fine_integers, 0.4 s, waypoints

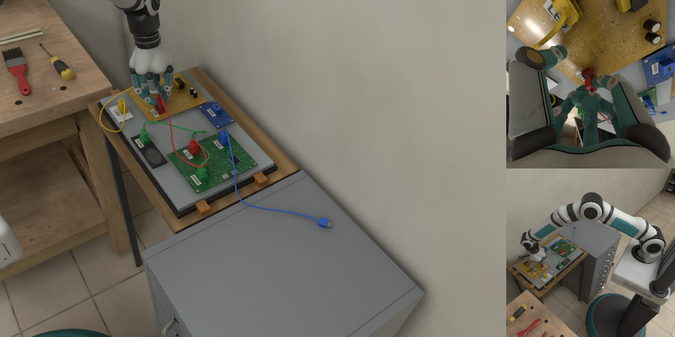R 635 221 73, -6 -20 -98, -13 -97 21, 55, tips 0 -66 147, 12 1 145, -9 -15 111, 14 -18 87, -11 -1 144. Base. Camera 124 -575 853, 50 44 -74, 71 -70 6
63505,22127,7271,29273,-2006,-644,5481,0,-6556,14681,1186,54,14499,-936,-1516,11073,1351,-1840,8663,-1058,-72,14432,0,0,0

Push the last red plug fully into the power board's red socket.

63505,22127,6471,29284,-2151,-526,5641,0,-6567,14680,-350,122,13610,-1258,-1752,10183,1271,-1718,9297,436,95,13502,-55,-48,0
